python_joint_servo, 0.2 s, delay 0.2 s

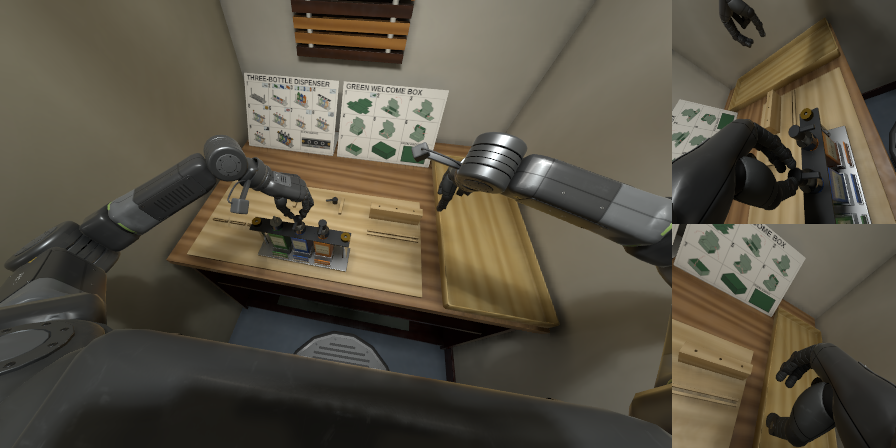R joints 77 48 -79 120 -135 93 -95, 464 -195 272, 1 0 -100, 95 -31 1, 40, tips 14 19 124, 24 74 125, 6 74 125, -10 40 66, -21 39 59. L joints 44 53 -46 115 80 -68 -23, 405 167 218, 5 1 -100, -34 94 -1, 10, tips 15 -33 125, 24 -56 125, 7 -60 125, -10 -40 66, -21 -39 60. Torso joints 369. Base. Camera 64 11 690, 56 8 -82, 15 -99 0
right.servo_j([1.340, 0.842, -1.372, 2.093, -2.349, 1.631, -1.649])
right.gripper.move(0.040)
right.move_thumb(0.014, 0.019, 0.124)
right.move_index(0.024, 0.074, 0.125)
right.move_middle(0.006, 0.074, 0.125)
right.move_ring(-0.010, 0.040, 0.066)
right.move_little(-0.021, 0.039, 0.059)
left.servo_j([0.764, 0.932, -0.807, 2.006, 1.388, -1.183, -0.409])
left.gripper.move(0.010)
left.move_thumb(0.015, -0.033, 0.125)
left.move_index(0.024, -0.056, 0.125)
left.move_middle(0.007, -0.060, 0.125)
left.move_ring(-0.010, -0.040, 0.066)
left.move_little(-0.021, -0.039, 0.060)
torso.move(0.369)
base.move(0.000, 0.000, 0.000)

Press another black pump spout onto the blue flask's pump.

right.move_index(0.024, 0.075, 0.125)
right.move_middle(0.006, 0.075, 0.125)
left.servo_j([0.772, 0.917, -0.812, 1.967, 1.423, -1.206, -0.420])
left.gripper.move(0.000)
left.move_thumb(0.015, -0.041, 0.125)
left.move_index(0.024, -0.052, 0.125)
left.move_middle(0.007, -0.051, 0.126)
left.move_little(-0.021, -0.039, 0.059)
